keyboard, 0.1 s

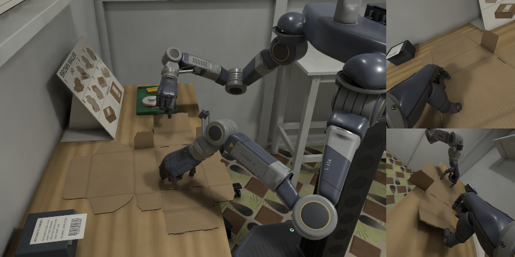R -84 616 1072, -10 95 -29, 3 -29 -96, 38, tips 13 10 111, 15 81 113, 6 44 74, -10 40 66, -21 39 60. L -48 661 789, -5 96 29, 99 0 16, 49, tips 15 -2 124, 15 -89 125, 6 -44 73, -10 -41 65, -21 -40 58. Base. Camera 678, 0 53 85, 100 0 0

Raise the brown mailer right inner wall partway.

R> d3 r4 s8 i1 q2 x5 L> x1
